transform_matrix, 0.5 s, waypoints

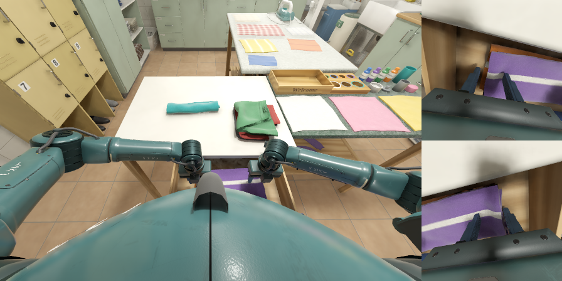R 368 -189 744, 2 3 -100, 1 -100 -3, 50. L 365 50 749, 2 -3 -100, 0 -100 3, 50. Base. Head 0 52. Camera 105 0 1335, 62 0 -78, 0 -100 0
right matrix: 1.000 0.006 0.015 0.368 0.005 -1.000 0.030 -0.189 0.015 -0.030 -0.999 0.744; gripper: 0.050
left matrix: 1.000 0.005 0.024 0.365 0.005 -0.999 -0.034 0.050 0.024 0.034 -0.999 0.749; gripper: 0.050
base: 0.000 0.000 0.000
head: -0.001 0.901

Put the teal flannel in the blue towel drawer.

right matrix: 0.999 0.003 0.038 0.372 0.000 -0.998 0.057 -0.191 0.038 -0.057 -0.998 0.874
left matrix: 0.999 0.012 0.049 0.369 0.015 -0.999 -0.050 0.052 0.048 0.051 -0.998 0.877
